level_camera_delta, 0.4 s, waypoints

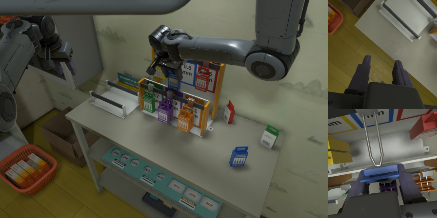R 35 500 794, 22 91 34, 84 0 -54, 51. L -365 432 729, 1 94 34, 100 0 -2, 40. Base. Camera 753, -1 65 76, 100 1 0

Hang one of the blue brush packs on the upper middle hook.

R506501511500500500498 L499500500 B500500500
